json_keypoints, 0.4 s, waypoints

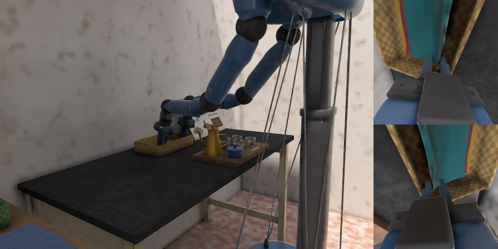R 660 -112 853, 26 -1 -97, 97 -4 26, 21. L 666 85 851, 28 -2 -96, -96 2 -28, 21. Base. Camera -391 1275 1255, 58 -79 -18, -81 -59 -3
{"right": {"points": [628.7, -110.8, 968.7, 639.8, -111.1, 847.5, 679.4, -112.6, 858.0]}, "left": {"points": [632.0, 86.5, 966.2, 646.0, 85.2, 845.2, 685.4, 84.2, 856.8]}, "base": [0.0, 0.0, 0.000]}

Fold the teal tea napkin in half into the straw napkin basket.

{"right": {"points": [628.0, -111.4, 1010.5, 637.1, -111.5, 889.1, 676.9, -112.3, 899.0]}, "left": {"points": [630.6, 86.2, 1009.2, 641.9, 84.9, 888.0, 681.6, 84.3, 898.7]}, "base": [0.0, -0.2, 0.000]}
